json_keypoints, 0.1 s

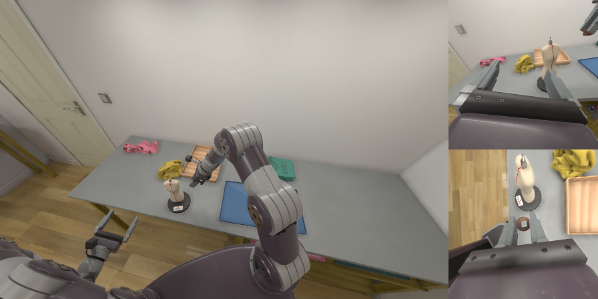R 490 -12 275, 21 50 -84, 92 -39 0, 28. L 413 302 266, 90 -43 -7, -43 -83 -35, 94. Base. Head -18 43. Camera 21 -24 923, 69 -23 -69, -31 -95 0
{"right": {"points": [465.4, -71.9, 375.6, 468.1, -2.9, 274.6, 512.3, -21.5, 274.5]}, "left": {"points": [304.7, 353.5, 274.9, 388.4, 254.4, 246.1, 436.9, 349.3, 286.4]}, "base": [0.0, 0.0, 0.000], "head": [-0.318, 0.759]}

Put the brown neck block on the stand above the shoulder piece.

{"right": {"points": [495.3, -31.2, 391.4, 491.8, 38.1, 290.9, 535.4, 25.1, 290.7]}, "left": {"points": [304.6, 353.6, 274.8, 388.3, 254.5, 246.1, 436.8, 349.3, 286.6]}}
